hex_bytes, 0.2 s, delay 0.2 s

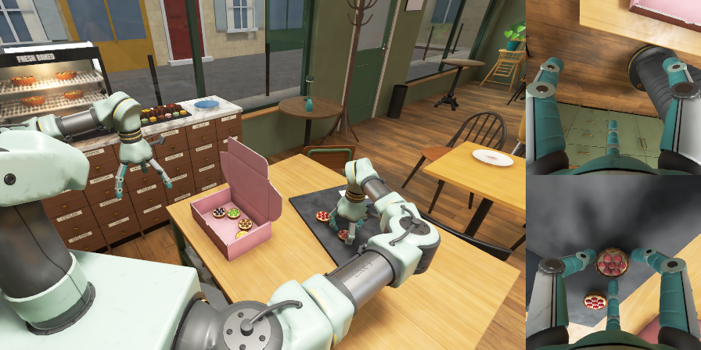R 277 648 649, 0 100 0, -93 0 -37, 59, tips 0 -37 147, 33 19 146, -33 19 146. L -378 477 703, 0 100 0, 98 0 -17, 142, tips 0 82 147, 71 -41 147, -71 -41 147. Base. Camera 687, 0 54 84, 100 0 0

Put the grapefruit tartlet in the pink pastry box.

800800800800800800C418008367E87C57DA7EA83E7DA7E0800800800800800800000800800800800800800800800800800800800
